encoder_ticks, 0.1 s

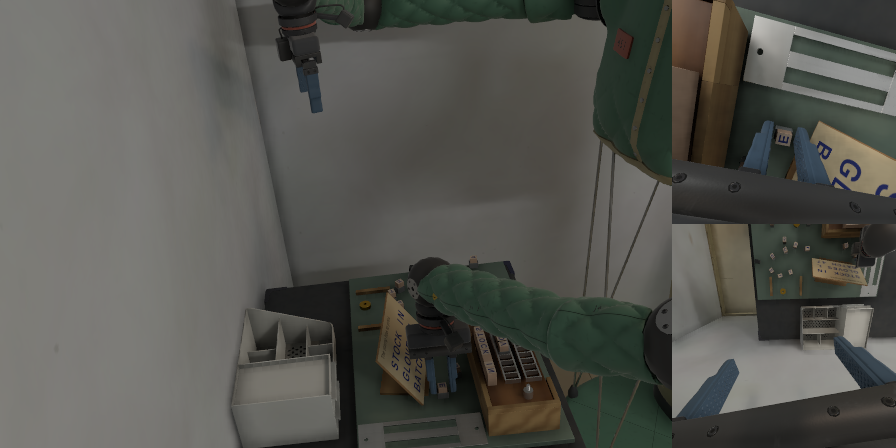R joints 85 38 -67 106 -89 110 -113, 746 -130 528, 0 0 -100, 0 100 0, 110. L joints 66 44 -100 112 56 -83 -27, 629 194 46, 4 21 -98, 98 -20 0, 25. Torso joints 786. Camera 904 1076 961, -12 -85 -51, -97 21 -13
3013,2481,1284,3254,1035,3298,764,110,2795,2549,910,3318,2690,1099,1744,25,786

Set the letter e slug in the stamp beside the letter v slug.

3013,2481,1284,3254,1035,3298,764,110,2795,2548,910,3317,2690,1099,1744,10,786
